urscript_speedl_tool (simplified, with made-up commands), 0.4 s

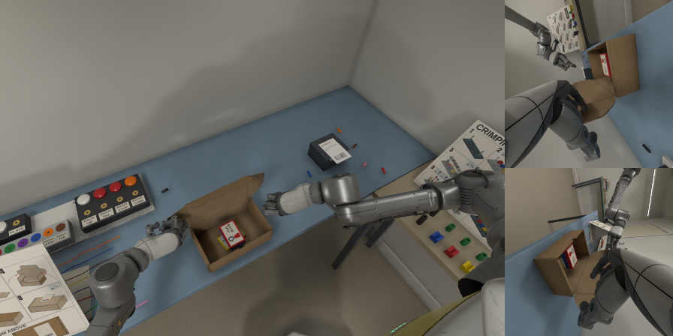R 83 780 474, -43 70 57, -83 -7 -55, 32, tips 14 17 124, 16 83 125, 7 47 80, -10 44 71. L -232 764 389, -18 39 90, -98 0 -19, 30, tips 14 -19 122, 17 -82 124, 6 -47 81, -11 -43 71. Base. Camera 927, 1 79 61, 100 -2 0

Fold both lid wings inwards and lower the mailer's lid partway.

right: speedl(in_tool([-0.138, -0.049, 0.101, -0.41, -0.68, -0.44]), a=5)
right: rq_move(179)
right: set_thumb([0.000, -0.003, 0.004])
right: set_index([0.002, -0.001, 0.000])
right: set_middle([-0.003, 0.000, 0.001])
right: set_ring([-0.003, 0.001, 0.002])
left: speedl(in_tool([0.000, 0.002, 0.001, 0.00, 0.00, 0.00]), a=5)
left: rq_move(181)
left: set_thumb([0.000, 0.000, 0.000])
left: set_index([0.000, 0.000, 0.000])
left: set_middle([0.000, 0.000, 0.000])
left: set_ring([0.000, 0.000, 0.000])
set_base([0.000, 0.000, 0.000])
